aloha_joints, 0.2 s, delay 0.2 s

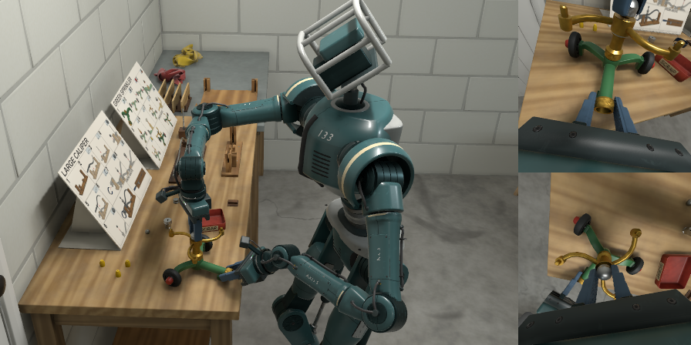R joints 82 17 -87 90 83 -91 -115, 456 -19 129, -1 -1 -100, 15 -99 0, 25. L joints 13 43 -57 125 8 -42 -148, 384 48 24, 60 -56 -57, -68 -73 1, 31. Torso joints 438. Base. Camera 702 1311 1111, -26 -82 -51, -95 30 1
[0.228, 0.754, -0.995, 2.178, 0.142, -0.729, -2.586, 0.28, 1.439, 0.290, -1.514, 1.569, 1.449, -1.596, -2.014, 0.23, 0.438, 0.000, 0.000, 0.000]

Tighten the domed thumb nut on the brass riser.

[0.225, 0.751, -0.994, 2.176, 0.136, -0.731, -2.584, 0.18, 1.414, 0.287, -1.485, 1.568, 1.421, -1.622, -1.140, 0.14, 0.439, 0.000, 0.000, 0.000]
